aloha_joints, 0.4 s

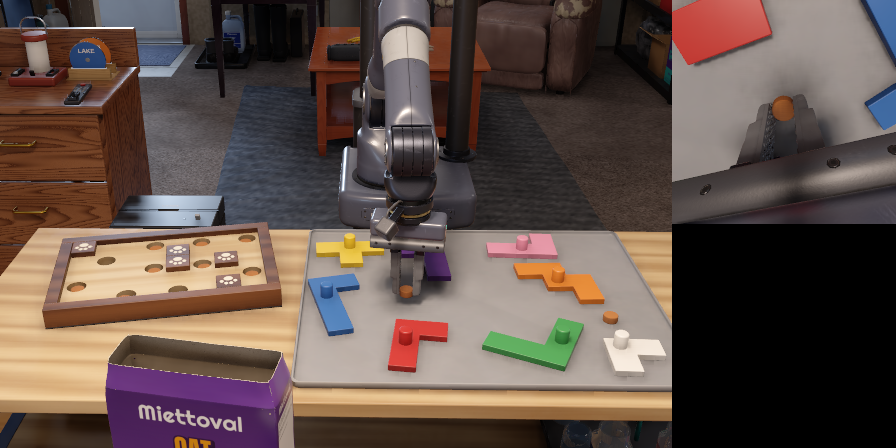R joints -2 46 73 0 61 10, 582 15 898, 0 0 -100, -15 -99 0, 20. Torso joints 480. Base. Camera 1685 -47 1548, -90 -4 -44, -4 100 -1
[-0.027, 0.803, 1.268, 0.000, 1.071, 0.174, 0.18, 0.480, 0.000, 0.000, 0.000]

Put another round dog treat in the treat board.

[0.132, 0.758, 1.217, 0.000, 1.168, 0.015, 0.17, 0.479, 0.000, 0.000, 0.000]
